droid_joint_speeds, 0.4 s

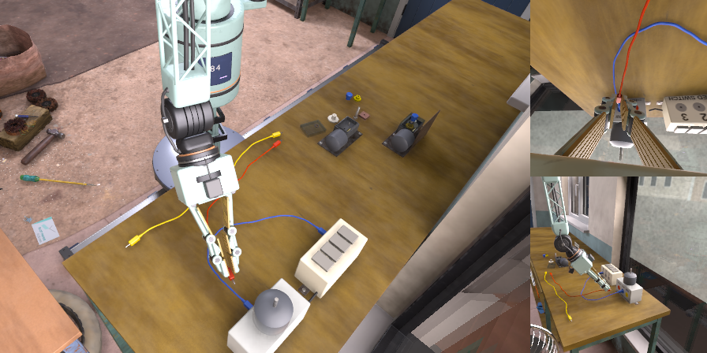R joints 23 50 121 -30 -33 7, 851 -248 86, 67 2 -75, -3 100 -1, 11. Torso joints 181. Base. Camera 1215 -423 885, -54 35 -77, 43 90 11

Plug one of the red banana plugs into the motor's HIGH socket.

[0.03, 0.11, -0.29, -0.99, 0.03, 0.39, 1.00, 0.000, 0.000, 0.000, 0.000]
